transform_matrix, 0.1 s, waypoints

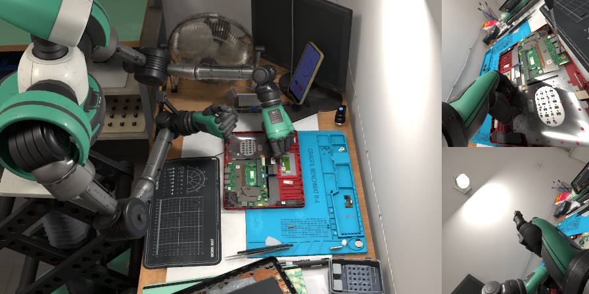R 467 79 223, 89 32 33, 29 -95 14, 0, tips 54 100 77, 23 46 56, 5 45 53, -12 42 47, -29 41 43. L 547 111 9, 1 -1 -100, -26 97 -2, 1, tips 18 -35 107, 18 -59 108, 6 -43 74, -10 -40 66, -22 -39 60. Base. Camera 439 -1182 1246, -2 73 -68, 100 -3 -6
right matrix: -0.354 0.290 0.889 0.467 0.031 -0.947 0.321 0.079 0.935 0.141 0.327 0.223; gripper: 0.000; thumb: 0.054 0.100 0.077; index: 0.023 0.046 0.056; middle: 0.005 0.045 0.053; ring: -0.012 0.042 0.047; little: -0.029 0.041 0.043
left matrix: -0.965 -0.262 0.008 0.547 -0.262 0.965 -0.014 0.111 -0.004 -0.015 -1.000 0.009; gripper: 0.001; thumb: 0.018 -0.035 0.107; index: 0.018 -0.059 0.108; middle: 0.006 -0.043 0.074; ring: -0.010 -0.040 0.066; little: -0.022 -0.039 0.060
base: 0.000 0.000 0.000

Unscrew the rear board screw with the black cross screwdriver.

right matrix: -0.311 -0.085 0.947 0.472 0.149 -0.988 -0.040 0.062 0.939 0.129 0.320 0.222; thumb: 0.055 0.100 0.077; index: 0.023 0.047 0.055; middle: 0.006 0.046 0.052; ring: -0.013 0.044 0.046; little: -0.029 0.042 0.042
left matrix: -0.965 -0.262 0.001 0.546 -0.262 0.965 -0.003 0.112 0.000 -0.003 -1.000 0.002; thumb: 0.018 -0.035 0.106; index: 0.017 -0.060 0.109; little: -0.021 -0.039 0.060
